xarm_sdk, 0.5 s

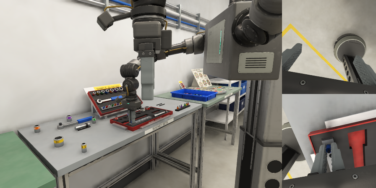R 537 -101 926, 0 0 -100, 79 -61 0, 11. L 411 469 1202, 0 0 -100, 0 -100 0, 110. Base. Camera 396 821 1255, 9 -98 -18, -100 -9 -2
right.set_servo_cartesian([536.7, -100.6, 925.9, -179.7, 0.1, 52.6])
right.set_gripper_position(83)
left.set_servo_cartesian([411.3, 469.3, 1201.9, 180.0, 0.0, 0.0])
left.set_gripper_position(850)
base.move(0.0, 0.0, 0.0)

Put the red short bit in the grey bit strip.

right.set_servo_cartesian([537.1, -100.1, 931.8, -179.8, 0.0, 52.6])
right.set_gripper_position(199)
left.set_servo_cartesian([411.3, 469.5, 1201.8, 180.0, 0.1, 0.0])
base.move(0.1, 0.0, 0.0)
